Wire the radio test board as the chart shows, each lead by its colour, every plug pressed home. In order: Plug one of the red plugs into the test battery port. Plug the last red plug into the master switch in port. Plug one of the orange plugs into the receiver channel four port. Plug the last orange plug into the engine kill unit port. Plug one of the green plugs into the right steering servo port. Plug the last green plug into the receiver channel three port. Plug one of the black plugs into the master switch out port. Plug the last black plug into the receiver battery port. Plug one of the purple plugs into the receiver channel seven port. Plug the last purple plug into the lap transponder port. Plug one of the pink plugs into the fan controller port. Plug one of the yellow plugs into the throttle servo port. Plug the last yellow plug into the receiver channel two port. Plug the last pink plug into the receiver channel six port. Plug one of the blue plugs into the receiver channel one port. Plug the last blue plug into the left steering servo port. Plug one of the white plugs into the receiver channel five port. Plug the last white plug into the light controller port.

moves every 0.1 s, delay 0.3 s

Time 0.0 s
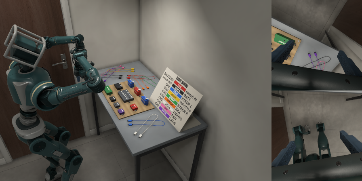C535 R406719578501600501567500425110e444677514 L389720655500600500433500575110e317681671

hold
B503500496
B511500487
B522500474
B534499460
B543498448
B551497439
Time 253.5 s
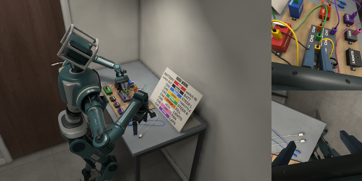C535 R507731484500600500453500412110e463705430 L478768628536561429411500455013e388713683

hold
L499499500
L497497505
L494493512
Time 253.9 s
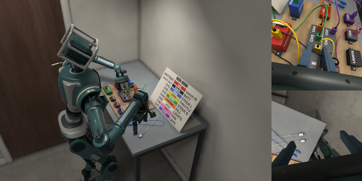C535 R507731484500600500453500412110e463704430 L478768628536561429411500455025e388713683

L490484523
L487473528502501499500
L491461520509504495500
L497453508517507490500
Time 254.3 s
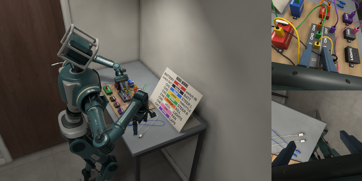C535 R507731484500600500453500412110e463704430 L475765633536561429411500455025e384712683

L500452507524509487500
L499456512527511486500
L498466524528513487500
L496478535528513489500
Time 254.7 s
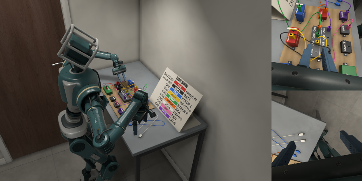C535 R507731484500600500453500412110e463704430 L472746639538571441409520465025e377704683

L495489543528514491500
L495496545528515493500
L495499546528516495500
L495502545529516497500
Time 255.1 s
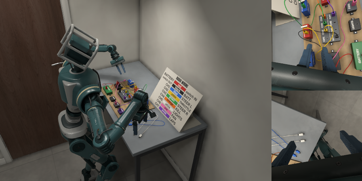C535 R507731484500600500453500412110e463704430 L471736652542584467410544497025e374700683

L494507545529516499500e494497498
L495513543529517500500e494498499
L496525534528517502500e496502500
L497535524528516504500e500506500
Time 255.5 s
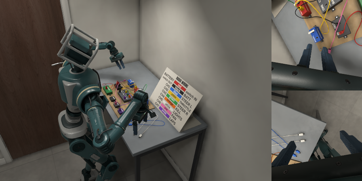C535 R507731484500600500453500412110e463704430 L468737674541591498417538541025e371699682

L499540515527515505500e505506501
L501538507523513506500
L502530503515509505500
L502520502508505503500
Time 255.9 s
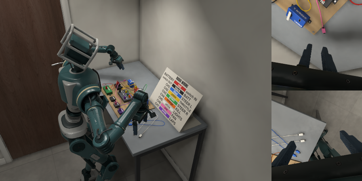C535 R507731484500600500453500412110e463704430 L466750683538590522427515567025e371701682

L501509501
L500503499501501500500
hold
hold
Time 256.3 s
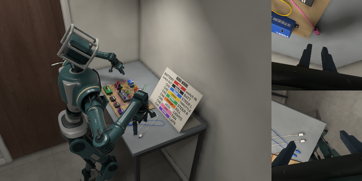C535 R507731484500600500453500412110e463704430 L467759684536588532434500575025e375703683

L501504501498495501500
L503509502495489503500
L506516503491480506500
L507522503488474508500
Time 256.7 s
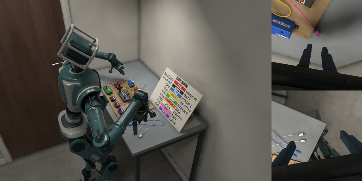C535 R507731484500600500453500412110e463704430 L467760684534588532430500572025e375703683

L506525502487471508500
L505525501488471508500e531506499
L504523501492480506500
L503520501496490503500
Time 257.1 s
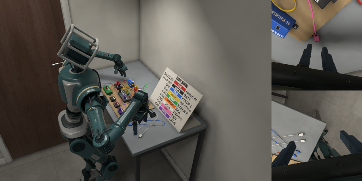C535 R507731484500600500453500412110e463704430 L470770686513596525408502540025e388706683

L500515500
L500508500500500500475
hold
L499502500500500500500
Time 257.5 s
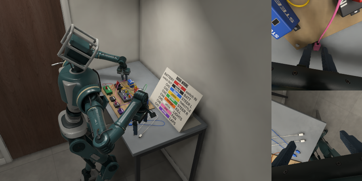C535 R507731484500600500453500412110e463704430 L471777686505598520404500527025e395709683

L498502501
hold
hold
hold
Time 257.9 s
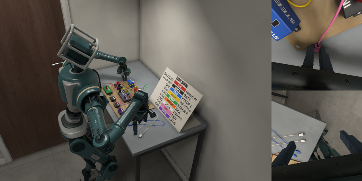C535 R507731484500600500453500412110e463704430 L471777686506598520404500527013e395709683

L499495499
L499486498499500500500
L500468496495500499500
L500454492492499498500
L499446489488498498500
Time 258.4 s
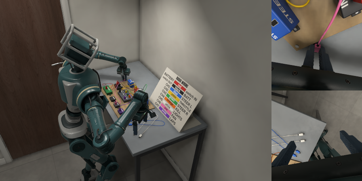C535 R507731484500600500453500412110e463704430 L471774686506598520404500527013e394708683

L498443485486497497500
Re500499500 L497442483484496497500e493483501
L496442481484496497500
L492445479484496498500
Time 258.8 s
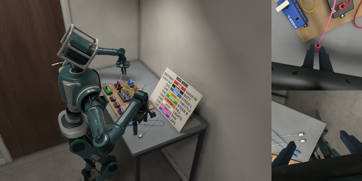C535 R507731484500600500453500412110e463704430 L471753681510599504403508523013e391703684

L488448475484495498500
L485461464484495498500
L485473452484495498500
L490482444484494499500
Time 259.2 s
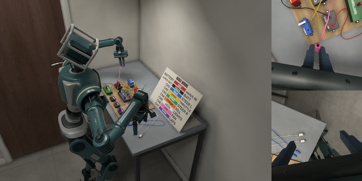C535 R507731484500600500453500412110e463704430 L467729672515597482402517514013e387697684

L496487441484494499500
L501490440484494499500e500499500
L504490440484493500500e506498500
L506493439484493500500e510499500
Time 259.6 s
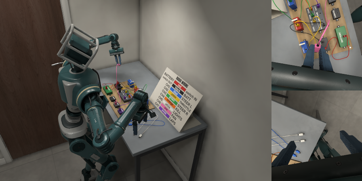C535 R507731484500600500453500412110e463704430 L463720649520590462402522502013e384697684

L509498439484493500500
L512506441484492501500
L515514447484492501500
L514524475484492501500
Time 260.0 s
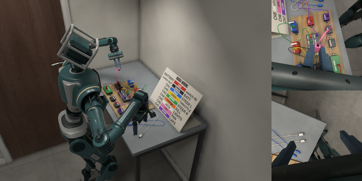C535 R507731484500600500453500412110e463704430 L466716624525580445403521487013e388696684

L511533505484492501500
L506544520484491502500
L501553520485491503500
L500558511486492503500
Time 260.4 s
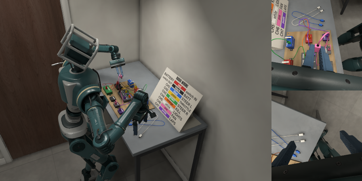C535 R507731484500600500453500412110e463704430 L471725612530566431405514472013e389702684

L501558502488493503500e493519497
L502553497492494502500e500515498
L502545494496496501500
L502530495498498501500
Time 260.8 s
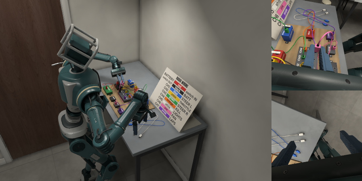C535 R507731484500600500453500412110e463704430 L472749618536552422409503459013e381711683

L501517497
L500507499
L500502500
hold
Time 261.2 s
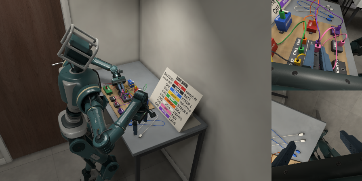C535 R507731484500600500453500412110e463704430 L473763616539548422410500456013e383717682

L500500500
hold
L498503499
L497506498
L498507499
L499506500
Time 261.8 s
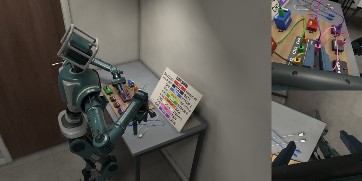C535 R507731484500600500453500412110e463704430 L473764616539549422410500456013e383717682

L500506500
L500506500
L500506500
L500506500
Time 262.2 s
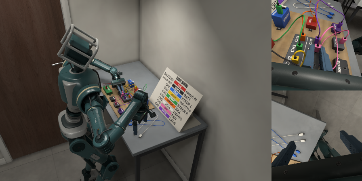C535 R507731484500600500453500412110e463704430 L472767615539549422410500456013e383718681

L500508500
hold
L500507500
L500508500
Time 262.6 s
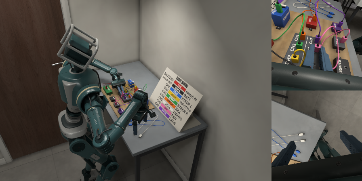C535 R507731484500600500453500412110e463704430 L472767615539548421410500456013e383719681

L500508500
L500506500
hold
hold
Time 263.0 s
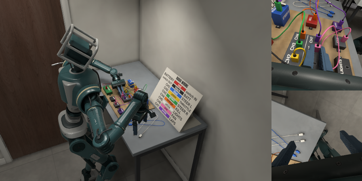C535 R507731484500600500453500412110e463704430 L472769615539548421410500456013e383719681

L500500500
hold
hold
hold
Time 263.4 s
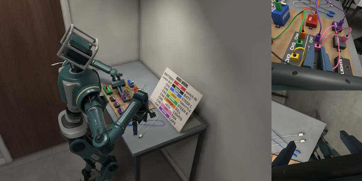C535 R507731484500600500453500412110e463704430 L472769615539548421410500456013e383719681

R499502504500504501460 L500500500500500500512
R498505510499509503460 L500500501
R497508517498518506460 L497498506
R497510522497526509460 L493494514
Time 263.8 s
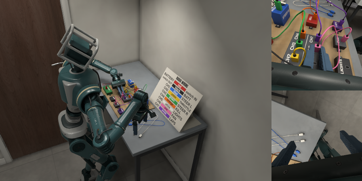C535 R507732485499600500451500413108e463704430 L472769615539549422410500456017e383719681

R496511524496529510460 L488484524
R496511523496528509460 L486472530501501500500
R497509518496523507460 L491456522504504500500
R498506513496518506462 L496444509508507501500
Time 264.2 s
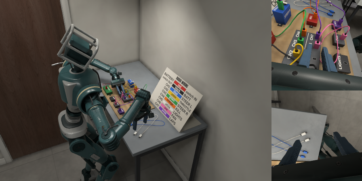C535 R505736495486599498423488438067e473700434 L468764623539549422410500456025e378716682

R498506512496515505500 L499439501512508502500
R497507514496516505500 L499437502514508503500
R497509518494522507500 L498439506514506504500
R497511523491528509500 L495440511515505504500e519479503
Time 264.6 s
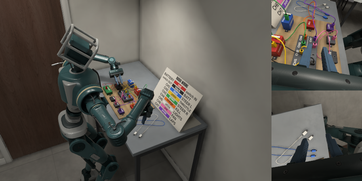C535 R504739500478597497411478459036e480698438 L466743627532558425407503463025e375708682

R496512526488531510500 L490446521515504505500
R495512528486533510500 L484454532516503505500
R496513528484532510500e526497525 L477470543516501506500
R496513528483531510500e525495527 L473485551517499507500
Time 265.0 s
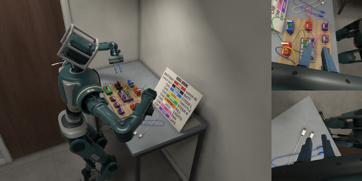C535 R503743510464593496407464498025e489696445 L464718632522575437404504471025e382699684

R496513528482531509500 L471497555517497507500
R496513528481530509500 L471506555516496507500
R496513528479529509500 L473520551516495507500
R496513527478528509500 L477534545516494508500
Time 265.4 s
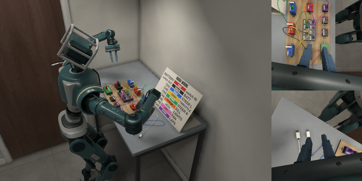C535 R501750523447584494427458555025e500695456 L451709655515591461405502470025e378696683

R495515527477527509500 L480543537515492508500
R495517525476525509500 L484543528514492506500
R494519520477523508500 L490533518510494504500
R494520515479520507500 L494521511505497502500
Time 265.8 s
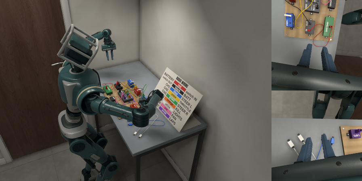C535 R498756535433574492462475589025e508697470 L441724673507598483409499460025e369698681

R495517509485514505500 L497510505502499501500
R496513504492508502500
R498506500497503500500
hold
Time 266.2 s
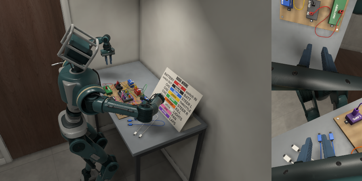C535 R496763541424565491486497599025e512701480 L439731677505599490410500456025e365699680

R500500500
hold
R499501500
R495505500
R490512500
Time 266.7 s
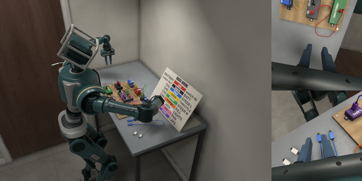C535 R496764541424565492489500599025e513701480 L439731677504599490410500456025e365699680

R488520500500499501500e501507504
R489525500e501509505
R493523500e501509505
R497517500
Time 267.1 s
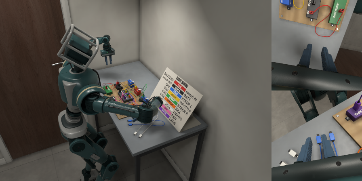C535 R492769541424564491488500599025e513703481 L439731677505599490410500456025e365699680

R499510500 L500500500
R500505499
R500502500
R500501500
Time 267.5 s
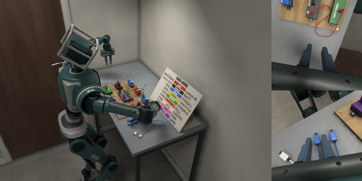C535 R490777541424564491488500599025e513707483 L439731677504599490410500456025e365699680

R500500500500500499476
hold
hold
hold
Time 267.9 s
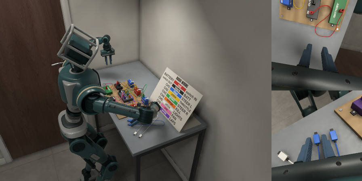C535 R490777541424564491488500599025e513707482 L439731677505599490410500456025e365699680

hold
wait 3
R502493501501500500500
R503484502503499500500
R504469507508497499500
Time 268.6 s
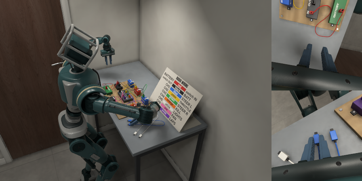C535 R490777541424565491488500599013e513707482 L439731677505599490410500456025e365699680

R504456513513494498500
R504449520519491497500
R503448526524488496500
R504448532526487495500e501482504
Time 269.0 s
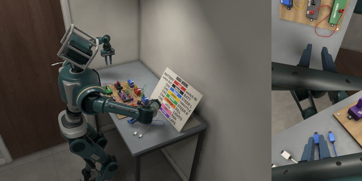C535 R492765544426567495484489598013e512702479 L439731677504599490410500456025e365699680

R506451535525487493500
R512456539525487492500
R519462542525486492500
R523469548524486491500
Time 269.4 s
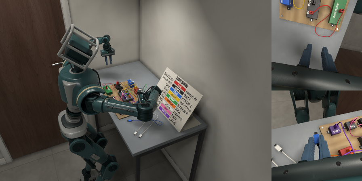C535 R493746555430571505467461586013e513694481 L439731677505599490410500456025e364698680

R521477552523486489500
R514482556523486488500
R506485558523486488500
R497489558522485487500e500495539
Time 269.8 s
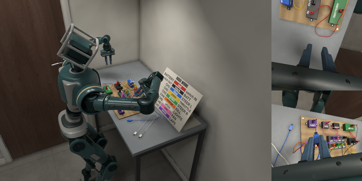C535 R502729576438576519442439554013e515692494 L439731677504599490410500456025e364698680

R489493559521485485500
R481499557520486484500
R475505554520485484500
R469514548520485484500
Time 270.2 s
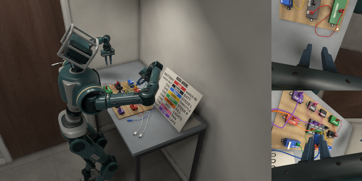C535 R502724598446578530424439523013e515690511 L439732677504599490410500456025e365699680

R464523543519485483500
R462532536518485482500
R465540530517485481500
R473550523516485481500
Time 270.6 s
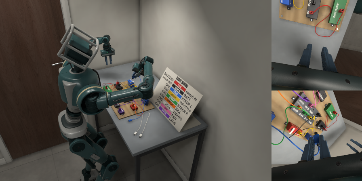C535 R490727620456580542410457489013e513693524 L439731677504599490410500456025e365699680

R482555516514487483500
R490552510509491488500
R494545506505495493500e497517506
R497531504502498497500
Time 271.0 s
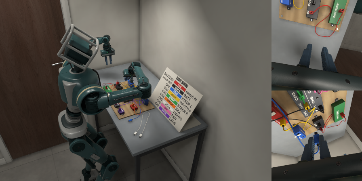C535 R477747633469578554409492460013e511701530 L439731677504599490410500456025e365699680

R499518502
R500507500
hold
hold
